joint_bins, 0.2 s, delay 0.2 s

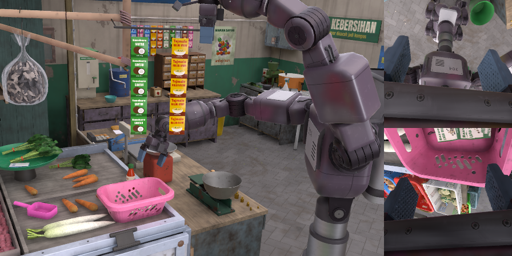R joints 74 50 -79 63 -82 55 -103, 760 -264 1047, 29 25 -92, -73 -56 -38, 94. L joints 153 38 -127 58 -22 105 -146, 526 68 1617, 0 0 -100, 0 -100 0, 94. Torso joints 319. Camera 455 1396 1727, 7 -95 -30, -99 -9 5

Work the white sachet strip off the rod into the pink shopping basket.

done
